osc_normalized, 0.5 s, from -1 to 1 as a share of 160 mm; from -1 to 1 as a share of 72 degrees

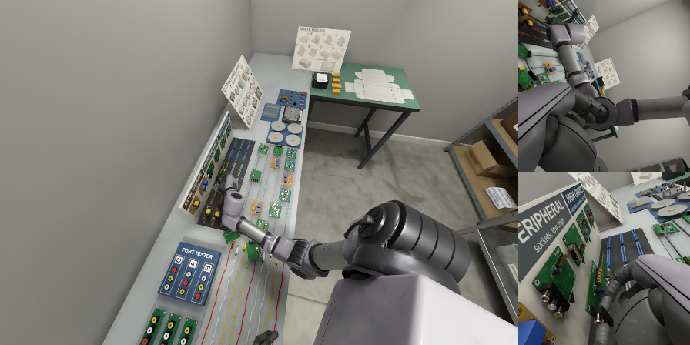R 593 -303 62, 78 14 -61, 11 -99 -8, 4, tips 15 33 108, 22 58 109, 5 45 62, -12 43 55, -28 40 51. L 65 53 235, -60 -77 22, -75 64 19, 96, tips 15 12 123, 26 -105 124, 5 -106 125, -16 -106 122, -40 -102 103. Base. Head -57 57. Camera 198 -59 805, 29 -46 -84, -84 -54 0

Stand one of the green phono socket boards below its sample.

[0.057, 0.019, -0.101, 0.044, 0.029, 0.021, 1.00, 0.000, 0.000, 0.000, 0.000, 0.000, 0.000, 0.000, 0.000, 0.000, 0.000, 0.000, 0.000, 0.000, 0.000, 0.000, 0.000, 0.000, 0.000, 0.000, 0.000, 0.000, -1.00, 0.000, 0.000, 0.000, 0.000, 0.000, 0.000, 0.000, 0.000, 0.000, 0.000, 0.000, 0.000, 0.000, 0.000, 0.000, 0.000, 0.000, 0.000, 0.000, 0.000]
